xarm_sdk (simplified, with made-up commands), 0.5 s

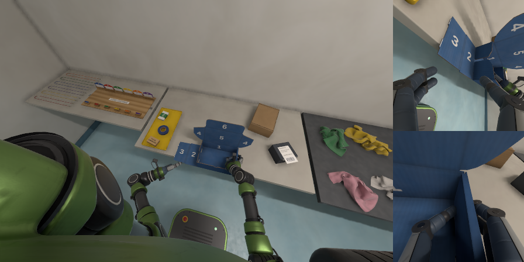R 550 -127 831, 81 -17 -57, -1 -96 27, 4, tips 0 -10 144, 12 13 146, -12 8 146. L 388 235 846, 71 -46 -53, 12 -66 74, 79, tips 0 49 146, 12 -47 146, -12 -47 147. Base. Head 15 55. Camera 101 19 1698, 55 15 -82, 26 -97 0
right.set_servo_cartesian([550.0, -127.1, 831.0, 154.2, -50.9, 20.2])
right.set_gripper_position(25)
right.move_thumb(0.0, -10.1, 144.2)
right.move_index(11.5, 13.3, 146.5)
right.move_middle(-11.5, 8.3, 146.2)
left.set_servo_cartesian([387.6, 235.3, 845.9, 125.6, -24.6, 40.3])
left.set_gripper_position(532)
left.move_thumb(0.0, 48.6, 145.6)
left.move_index(11.5, -47.4, 146.4)
left.move_middle(-11.5, -47.4, 146.6)
base.move(0.0, 0.0, 0.0)
head.move(15.0, 54.9)

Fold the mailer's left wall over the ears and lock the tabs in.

right.set_servo_cartesian([549.0, -126.5, 828.3, 153.9, -51.4, 20.6])
right.set_gripper_position(0)
right.move_thumb(0.0, 12.1, 131.5)
right.move_index(11.5, -6.2, 137.4)
right.move_middle(-11.5, -9.9, 136.7)
left.set_servo_cartesian([414.2, 238.4, 751.9, 130.0, -32.8, 44.7])
left.set_gripper_position(533)
left.move_thumb(0.0, 48.4, 145.6)
left.move_index(11.5, -47.7, 146.3)
left.move_middle(-11.5, -47.9, 146.6)
base.move(-0.1, 0.0, 0.0)
head.move(15.1, 55.0)
